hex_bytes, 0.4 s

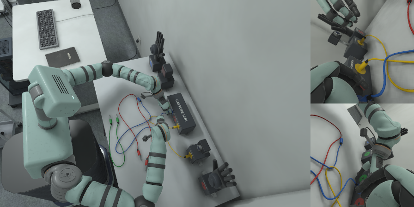R 109 941 410, 24 97 8, -5 -7 100, 23, tips 13 22 104, 18 57 106, 3 57 106. L 146 1020 534, 28 96 -6, -58 22 79, 22, tips 13 -22 104, 18 -57 105, 3 -57 105. Base. Camera 1872, 7 86 50, 100 -8 0

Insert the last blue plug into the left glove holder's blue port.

800800800800800800B7780080080080080080080080080088E89F673778806687B658017E67FF80080F80180180D801800800800
